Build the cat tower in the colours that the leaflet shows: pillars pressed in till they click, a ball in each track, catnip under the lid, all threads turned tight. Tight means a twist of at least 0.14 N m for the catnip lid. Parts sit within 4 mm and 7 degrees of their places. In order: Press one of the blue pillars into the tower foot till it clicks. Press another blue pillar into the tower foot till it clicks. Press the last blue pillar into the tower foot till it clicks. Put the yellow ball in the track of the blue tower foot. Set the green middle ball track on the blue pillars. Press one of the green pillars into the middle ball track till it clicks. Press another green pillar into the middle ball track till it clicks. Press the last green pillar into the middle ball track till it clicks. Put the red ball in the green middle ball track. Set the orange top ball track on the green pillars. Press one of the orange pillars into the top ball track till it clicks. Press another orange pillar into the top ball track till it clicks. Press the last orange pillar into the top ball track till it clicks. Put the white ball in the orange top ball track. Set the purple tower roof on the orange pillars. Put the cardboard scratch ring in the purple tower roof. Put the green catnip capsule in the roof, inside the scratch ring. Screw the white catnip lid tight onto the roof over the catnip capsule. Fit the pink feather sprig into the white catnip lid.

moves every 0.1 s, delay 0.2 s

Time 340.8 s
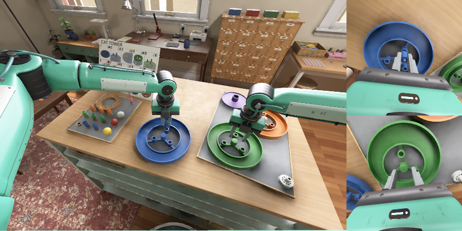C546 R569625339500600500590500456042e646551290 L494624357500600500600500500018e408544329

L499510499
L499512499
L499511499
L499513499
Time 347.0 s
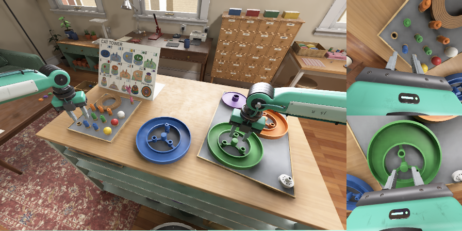C546 R569625340500600500590500456042e646551290 L395620365500600500594500534040e352548284

L500521500
L500516499
L500510499
L501505499501500499500
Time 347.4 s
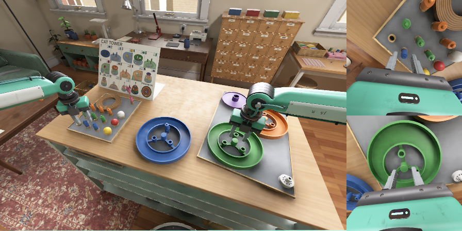C546 R569625339500600500590500456042e646551290 L396628366500600499594500534040e353551286

hold
hold
L500498499500500500461
hold
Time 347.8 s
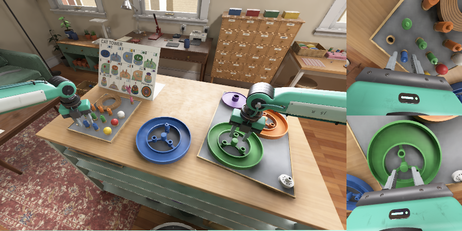C546 R569625339500600500590500456042e646551290 L396632366501600500594499534040e353552286

hold
hold
L501499499
hold
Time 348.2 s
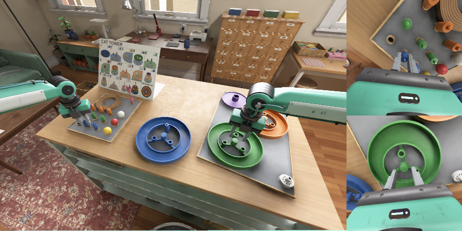C546 R569625340500600500590500456042e646551290 L396631366501600500594499534018e353552286

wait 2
L500492499e502495503
L501484499e501493501
L505474498e501490500
L511469496500501500500
L524467493500503500500
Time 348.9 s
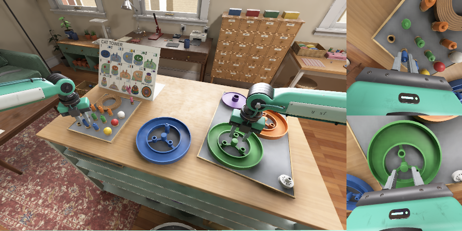C546 R569625339500600500590500456042e646551290 L396628366501600500594499534018e353550286

L539471490500504500500
L548478488500504500500
L551484487500504500500e514489519
L552489486500505500500e516489521
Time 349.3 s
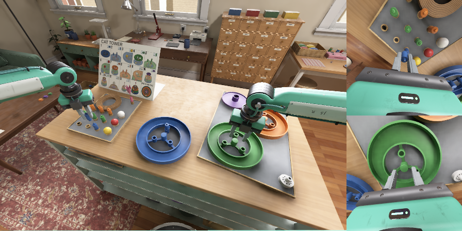C546 R569625340500600500590500456042e647551290 L408615363500600500595499530018e354546286

L553492485500505500500e518491523
L554494485500505500500e520494525
L553495486500506499500e523493526
L553497486500506499500e526493527
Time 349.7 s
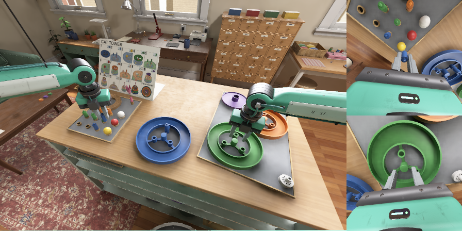C546 R569625340500600500590500456042e646551290 L429611357500600500597500523018e359542294

L553498486500506499500e529494528
L553499485500506500500
L553500485500506500500
L553502485500505499500
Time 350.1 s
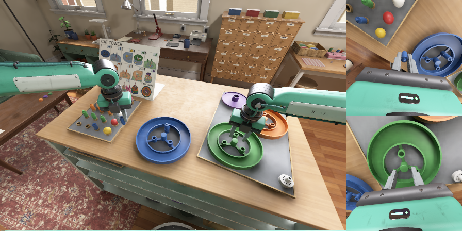C546 R569625339500600500590500456042e646551290 L451610351500600500599500515018e369539305

L552503486500505499500e538498527
L552504486500505499500e541497526
L552505486500505500500e543499525
L550508486500504500500e543504523
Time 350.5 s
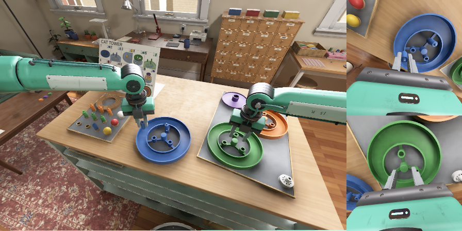C546 R569625339500600500590500456042e646551290 L473612345500600500600500507018e384538316

L546510487500504500500e541506520
L536513490500503499500e534508515
L526516492500502499500
L513515495
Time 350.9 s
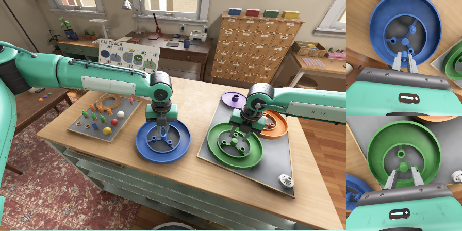C546 R569625339500600500590500456042e646551290 L493615340500600500600500501018e402538326

L504512497
L500507498
L499502499
hold
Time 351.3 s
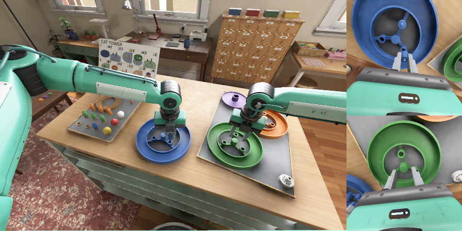C546 R569625339500600500590500456042e646551290 L499621338500600499600500500018e409541329

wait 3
L498499499
hold
L498499499
hold
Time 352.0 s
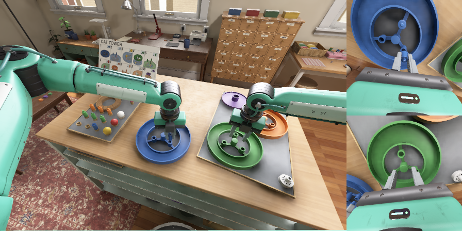C546 R569625339500600500590500456042e646551290 L499621338500600499600500500018e409542329

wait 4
L499505499
L498511498
L498513498
L498511498
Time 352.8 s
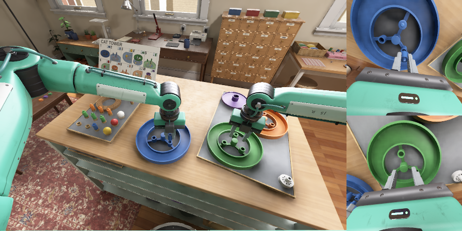C546 R569625339500600500590500456042e646551290 L498623338500600500600500500018e409542329

L499511499501501500500
L499512499
L499511499
L499512499
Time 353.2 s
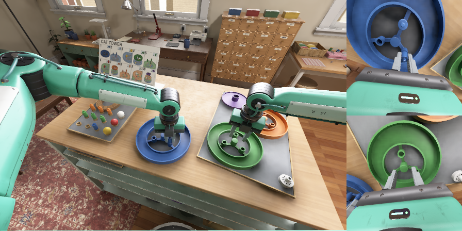C546 R569625339500600500590500456042e646551290 L498628338500600500600500499018e409545330

L499513499
hold
hold
hold
L499508499e503502501
